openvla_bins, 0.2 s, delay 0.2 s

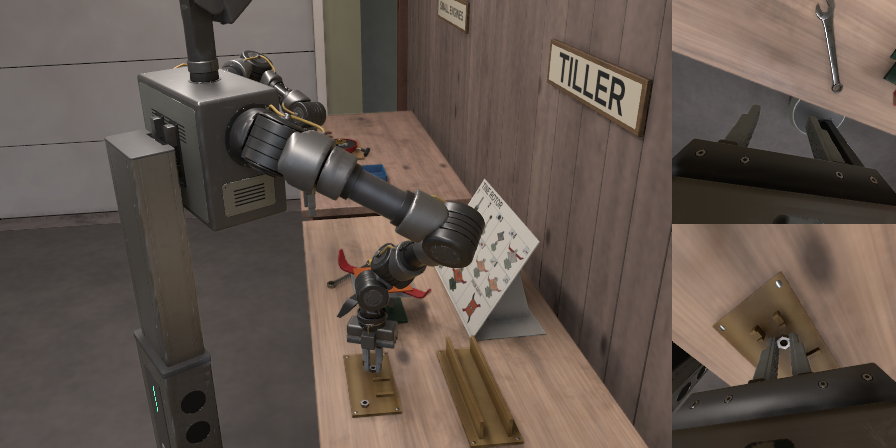R 88 337 1569, 4 91 42, 96 9 -28, 16. L -79 -50 2003, 4 91 42, 22 40 -89, 64. Base. Camera 1808, -4 -91 -42

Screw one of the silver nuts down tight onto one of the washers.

128 118 125 128 127 128 17 128 128 128 128 128 128 149 128 128 128
